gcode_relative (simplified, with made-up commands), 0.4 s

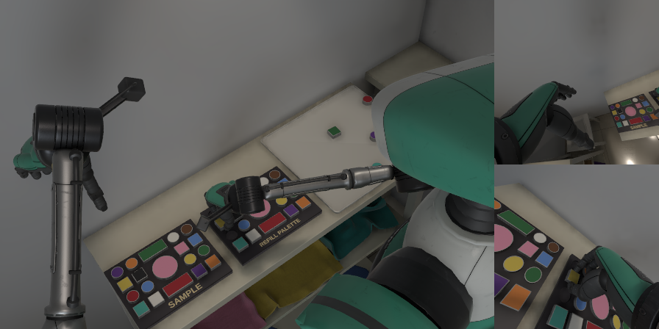R 528 -14 27, 1 0 -100, 98 -20 1, 12, tips 16 29 124, 16 66 125, 7 45 63, -10 43 56, -22 42 51. L 499 262 470, 0 0 -100, -100 0 0, 96, tips 15 12 123, 21 -106 124, 4 -106 125, -13 -107 122, -28 -104 102. Base. Camera -58 442 1096, 47 -44 -77, -74 -67 -7

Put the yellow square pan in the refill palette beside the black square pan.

T1 G91 G1 X0.1 Y0.1 Z2.7 A0.0 B0.0 C0.0 S14.0
T1 M100 (thumb) -0.3 -9.5 2.5
T1 M100 (index) -1.4 10.4 2.4
